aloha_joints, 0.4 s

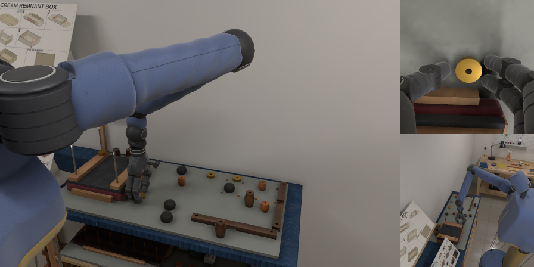R joints 96 27 -126 114 -57 -8 -7, 628 -114 37, 0 0 -100, -100 1 0, 44, tips 0 -34 176, 15 32 178, -15 32 178. Torso joints 845. Base. Camera -352 -666 801, 87 27 -41, 30 -95 1
[1.674, 0.477, -2.200, 1.984, -0.999, -0.140, -0.123, 0.29, 0.000, -0.034, 0.176, 0.015, 0.032, 0.178, -0.015, 0.032, 0.178, 0.845, 0.000, 0.000, 0.000]

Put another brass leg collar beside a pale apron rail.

[1.671, 0.477, -2.201, 1.983, -0.997, -0.143, -0.125, 0.20, 0.000, -0.025, 0.176, 0.015, 0.025, 0.178, -0.015, 0.024, 0.177, 0.845, 0.000, 0.000, 0.000]
